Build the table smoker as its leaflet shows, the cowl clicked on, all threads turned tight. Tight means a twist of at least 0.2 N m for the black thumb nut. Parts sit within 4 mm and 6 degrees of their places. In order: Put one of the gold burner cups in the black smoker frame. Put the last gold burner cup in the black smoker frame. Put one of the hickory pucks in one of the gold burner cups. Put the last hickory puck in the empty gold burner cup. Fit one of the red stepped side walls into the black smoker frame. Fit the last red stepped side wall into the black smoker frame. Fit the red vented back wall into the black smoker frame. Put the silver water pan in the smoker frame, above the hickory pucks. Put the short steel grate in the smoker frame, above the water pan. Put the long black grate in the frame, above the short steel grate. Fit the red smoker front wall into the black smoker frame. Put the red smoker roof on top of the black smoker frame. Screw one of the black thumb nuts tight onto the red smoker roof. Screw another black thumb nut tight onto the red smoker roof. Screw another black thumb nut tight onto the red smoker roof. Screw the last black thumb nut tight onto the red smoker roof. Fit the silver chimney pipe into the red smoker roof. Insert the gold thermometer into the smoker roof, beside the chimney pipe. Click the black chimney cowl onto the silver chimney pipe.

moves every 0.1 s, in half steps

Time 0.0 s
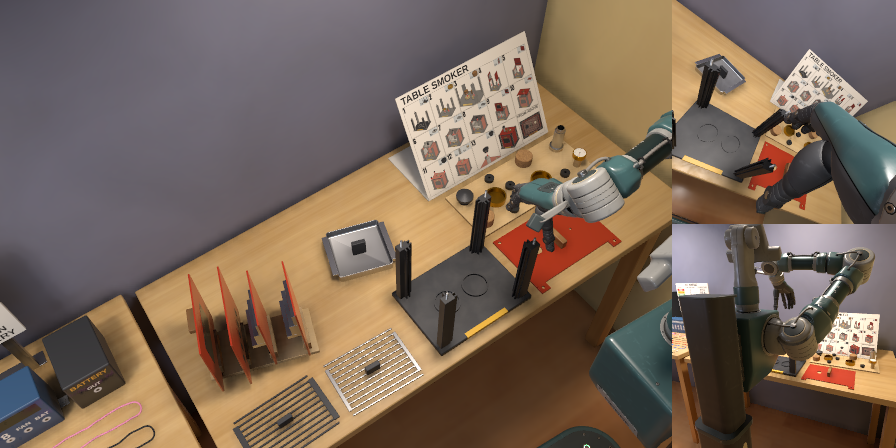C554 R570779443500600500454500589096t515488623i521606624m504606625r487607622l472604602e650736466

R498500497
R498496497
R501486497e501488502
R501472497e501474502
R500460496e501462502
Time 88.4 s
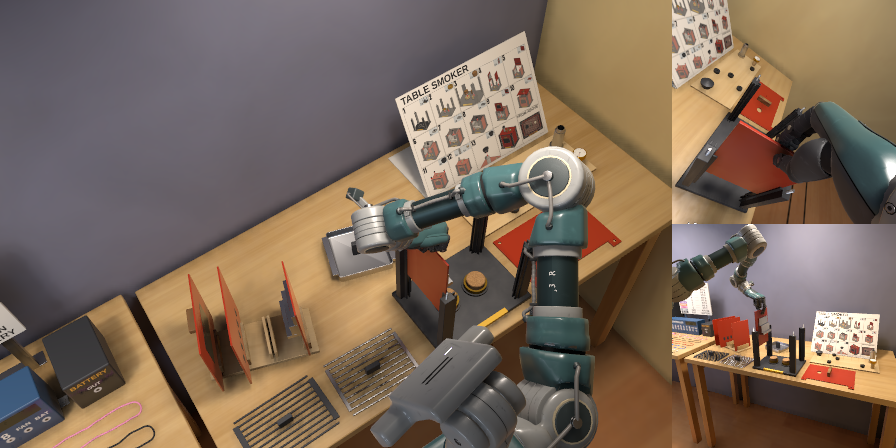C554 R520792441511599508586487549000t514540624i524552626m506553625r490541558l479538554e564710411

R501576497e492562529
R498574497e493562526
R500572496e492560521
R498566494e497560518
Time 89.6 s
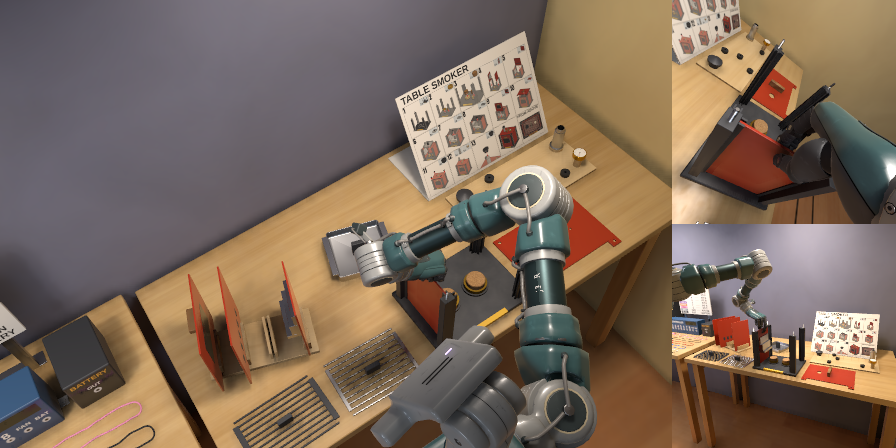C554 R520818441511599508586486549000t515540624i520553626m507553625r490541558l479538554e561730418

Rt500499500i501500500m499500500l501500500
R498498497t500499500i504501500m499501500l501500500
R498496497t500499499i501502499m499502499
Rt500499499i500502499m500502499
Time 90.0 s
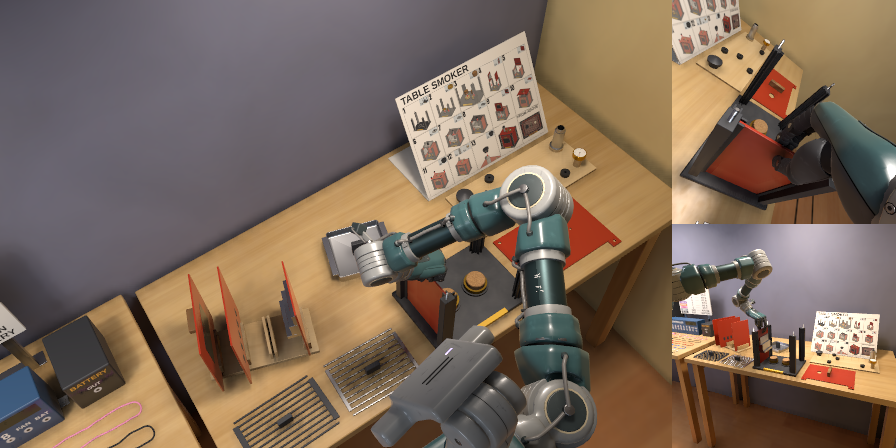C554 R520818441511599508586486549003t514538624i524555626m506556625r490541558l479538554e561730418

Rt500495500i500507500m499505500r500499501l500500501
R501492497t500488500i500513500m500511500r500498503l500500503
R501474497t500487501i500513500m500512501r500499506
R498458497500498500500t500491500
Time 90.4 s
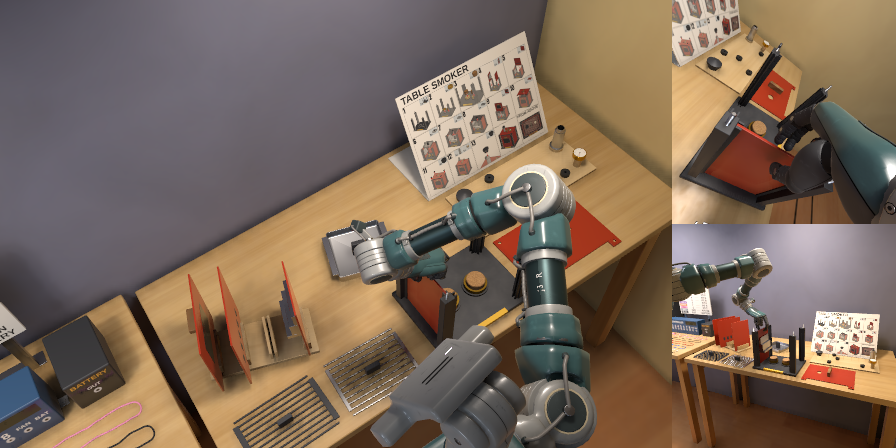C554 R520814441511599508586486549026t514526624i524568625m506567625r490540562l479538557e562729418

R492456495500488500500m500504500l501500502
R485464495498474501500r500500502
R476474496498464501500r500500502e507478493
R469482496498462501500r500500502l500501501e504484495
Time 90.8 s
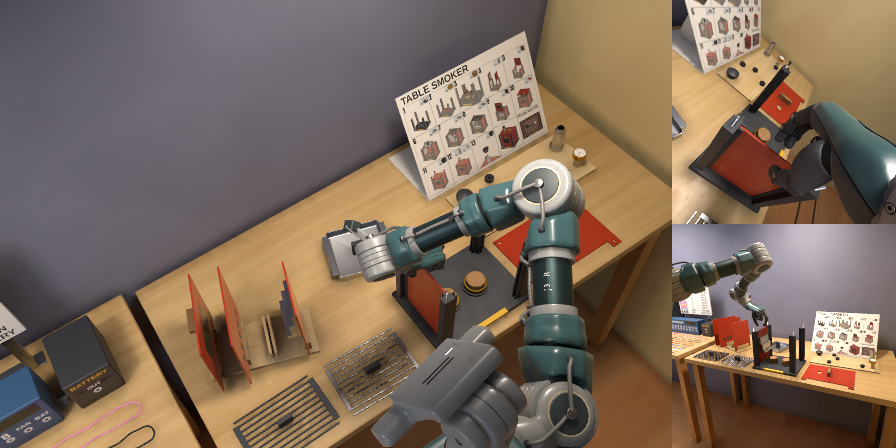C554 R517808441509599509575488565030t514524624i524570625m506569625r490540565l479538558e564724417

R463488495500460500500e510506501
R462492493500460500500l500501501e514516503
R465496494498460501500e510508501
R465496494498460501500e513512501
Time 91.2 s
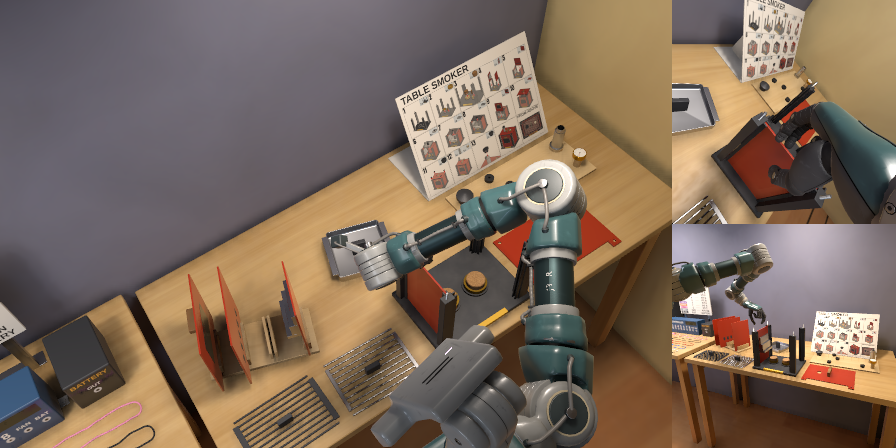C554 R509806441506599510553489584030t514524624i524570625m506569625r490540566l479539559e566725417

R465496494499460503500e520518502
R465498494499460503500e517514501
R463498495498460501500
R463498495498460501500
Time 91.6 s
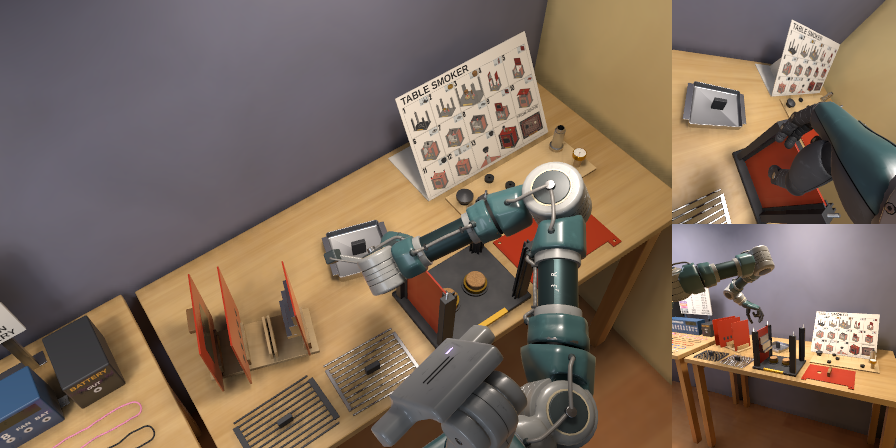C554 R501806440502600510527490596030t514524624i524570625m506569625r490540566l479539559e568727417

R463498495498462501500
R463498495498462501500
R463498495498460501500
R465498494498460501500e510498496
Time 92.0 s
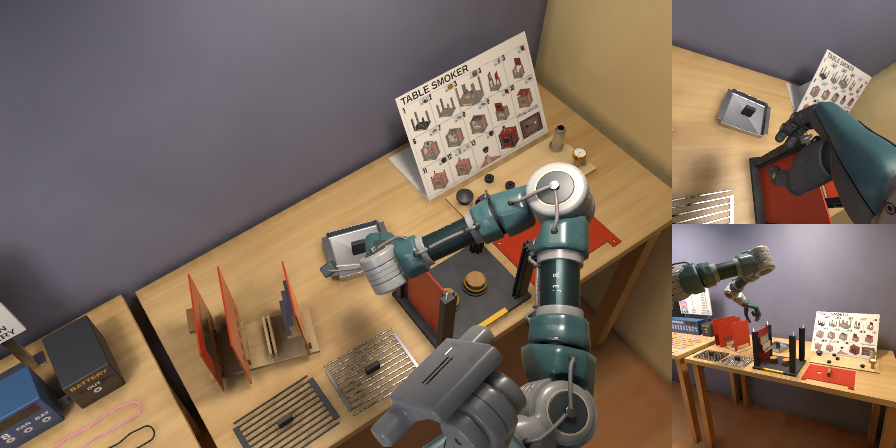C554 R494806440499600508499492600030t514524624i524570625m506569625r490540566l479539559e570727417

R465498494500460500500e508496497
R463498495500460500500e514512500
R462498496498460501500e518526503
R465500496497460499500
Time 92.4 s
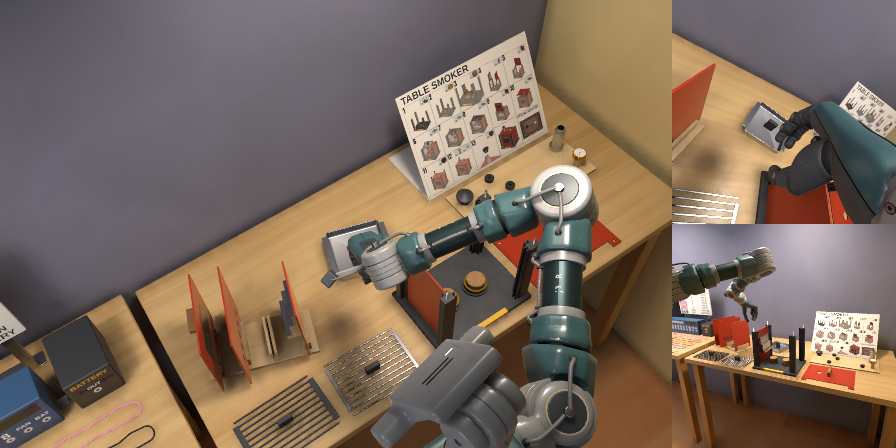C554 R486806439497600507470493595030t514524624i524570625m506569625r490540566l479539559e572729417

R463498495497460499500
R462498493500462500500
R462498493500462500500
R463498495498460501500
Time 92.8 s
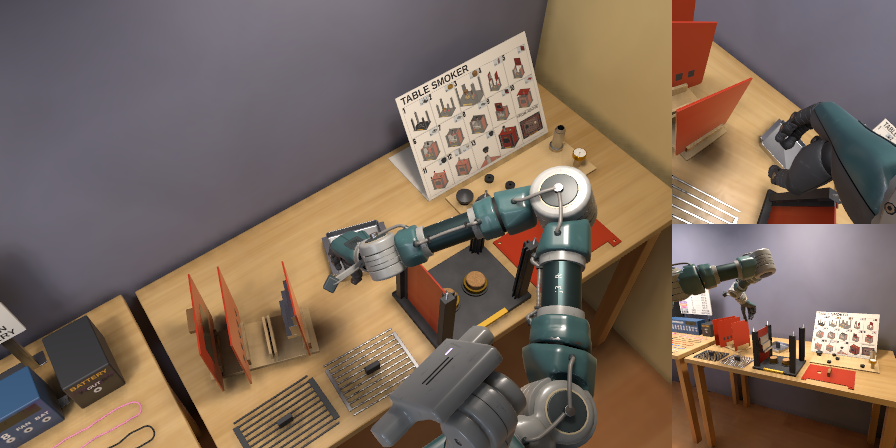C554 R478806439497600505444494583030t514524624i524570625m506569625r490540566l479539559e572730417

R465498496497460499500e493494500
R463498495499460498500e484490501
R462498493500460500500e482492502
R463500495500460500500
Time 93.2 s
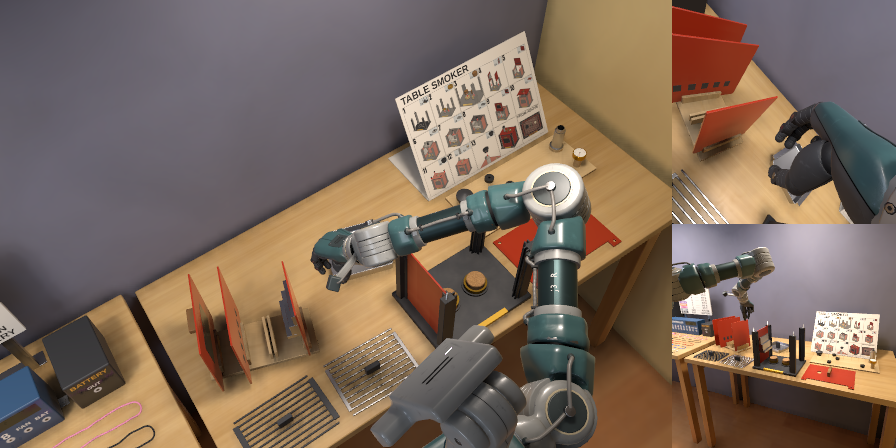C554 R471806438496600503423496563030t514524624i523570625m506569625r490540566l479539559e569728417

R465500496499460498500
R463498495499460498500
R462498496500462500500
R462500493500462500500
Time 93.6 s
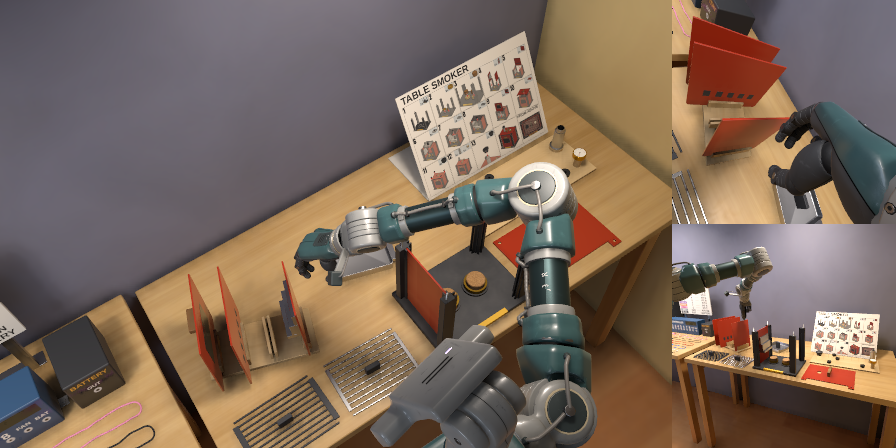C554 R463806438497600501408497539030t514524624i524570625m506569625r490540566l479539559e563727418

R462500493499460498500
R463500495501460497500
R463502495502460499500
R462502493502460499500
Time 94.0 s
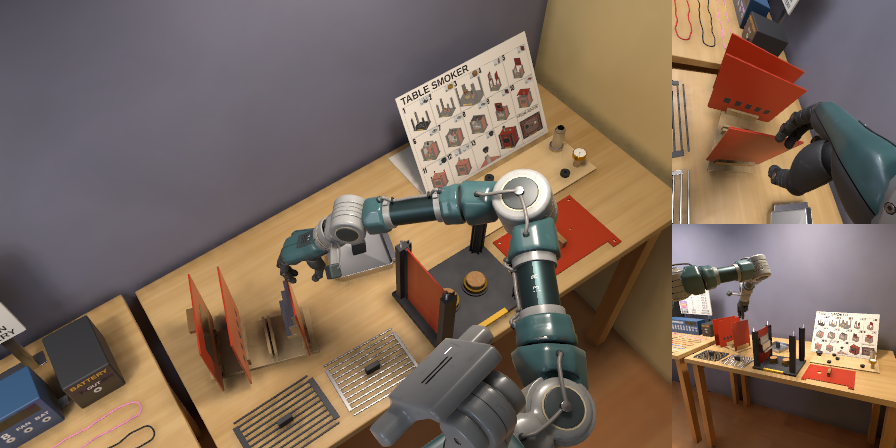C554 R455807438498600500401498512030t514524624i524570625m506569625r490540566l479539559e557733419

R465504494502460499500
R465506494501460497500
R472508494500466500500
R477508493500472500500e468524499
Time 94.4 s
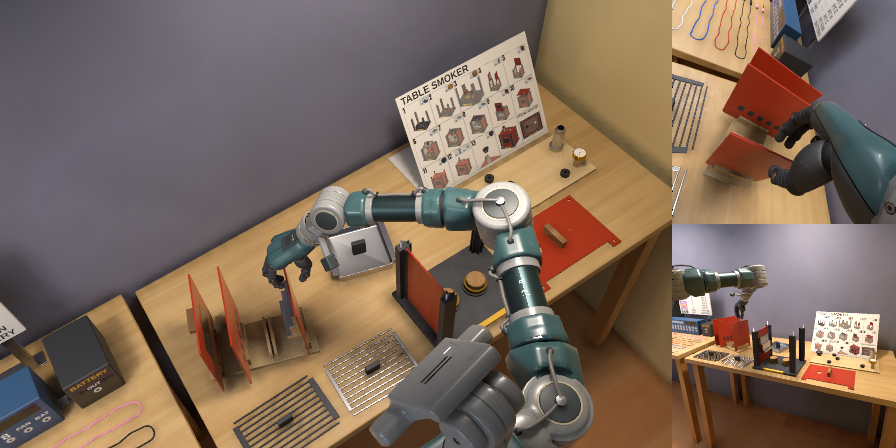C554 R449808437499600500401499485030t514524624i524570625m506569625r490540566l479539559e550742420

R487506494500480500500e476518499
R491502496502488499500
hold
hold
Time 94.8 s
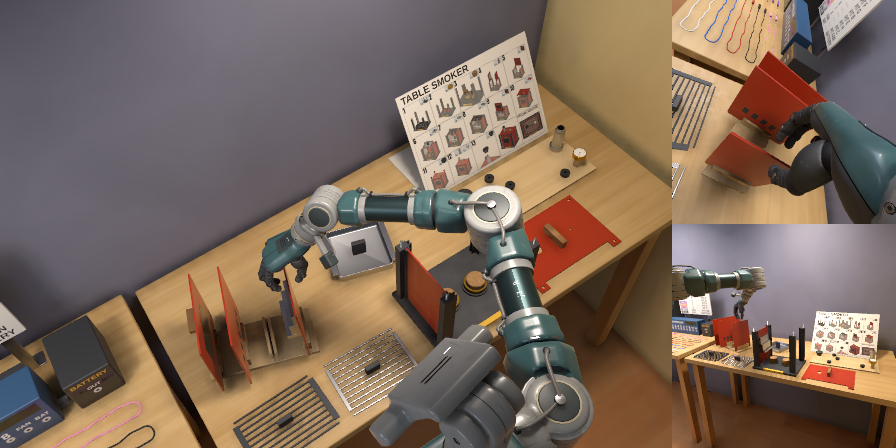C554 R447809437500600500403500478030t514524624i524570625m506569625r490540566l479539559e546744420

R501500497500500500500
hold
hold
R498512497
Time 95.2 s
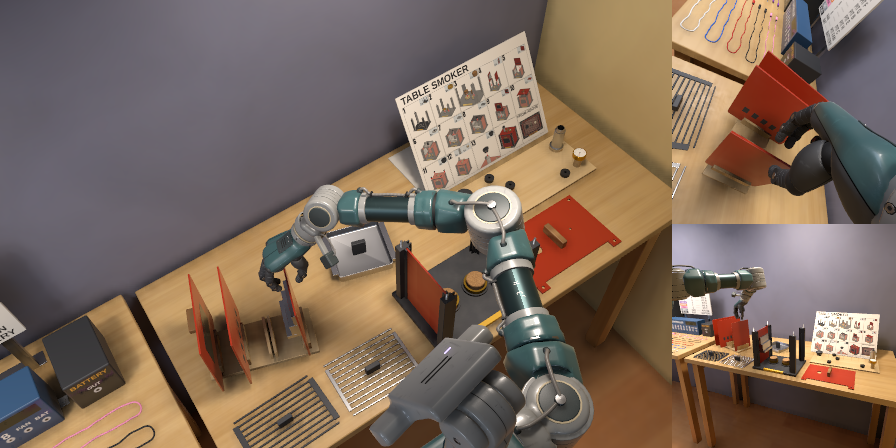C554 R447809437500600500403500478030t514524624i524570625m506569625r490540566l479539559e546745420

R496526498
R498540497500498500500
R499544498
R501540497
